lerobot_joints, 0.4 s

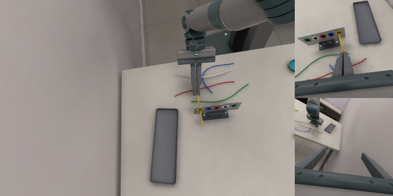R joints 41 27 -19 131 -108 79 -23, 556 -43 298, 38 83 -40, 90 -23 37, 128. L joints -65 127 25 133 -128 83 160, 446 498 48, 17 60 -78, 96 -28 0, 3. Torso joints 667. Camera 599 837 728, 5 -48 -87, -95 24 -18
{"right_j1.pos": 40.9, "right_j2.pos": 27.3, "right_j3.pos": -18.5, "right_j4.pos": 131.2, "right_j5.pos": -108.1, "right_j6.pos": 79.3, "right_j7.pos": -23.4, "right_grip.pos": 100, "left_j1.pos": -65.2, "left_j2.pos": 126.7, "left_j3.pos": 24.9, "left_j4.pos": 132.8, "left_j5.pos": -128.4, "left_j6.pos": 83.5, "left_j7.pos": 160.3, "left_grip.pos": 2, "t1.pos": 666.9}

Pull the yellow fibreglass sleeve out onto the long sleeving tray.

{"right_j1.pos": 40.8, "right_j2.pos": 27.3, "right_j3.pos": -18.5, "right_j4.pos": 131.2, "right_j5.pos": -108.0, "right_j6.pos": 79.3, "right_j7.pos": -23.4, "right_grip.pos": 100, "left_j1.pos": -61.4, "left_j2.pos": 128.8, "left_j3.pos": 28.7, "left_j4.pos": 138.5, "left_j5.pos": -121.9, "left_j6.pos": 85.9, "left_j7.pos": 162.6, "left_grip.pos": 0, "t1.pos": 666.9}
